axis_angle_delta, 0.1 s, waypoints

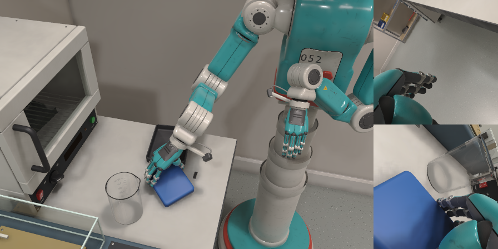R 343 -306 31, -7 -8 -99, 75 -66 0, 63, tips 10 -13 79, 14 73 81, 3 73 82, -8 73 79, -18 62 71. L 203 -41 70, -4 0 -100, -100 0 4, 63, tips 10 8 81, 14 -69 82, 3 -70 83, -8 -70 80, -19 -69 68. Camera 845 -122 671, -72 -19 -67, -25 97 -1

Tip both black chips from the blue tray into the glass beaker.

right position: 0.0 0.0 -0.7; rotation: 0.12 0.43 -0.90 0.6; gripper: 5.0; thumb: -0.3 1.1 0.2; index: 0.0 -1.1 0.4; middle: 0.1 -0.9 0.1; ring: 0.0 -0.6 0.2; little: -0.1 0.1 0.0
left position: 0.0 0.0 0.0; rotation: 0.11 -0.99 0.04 0.9
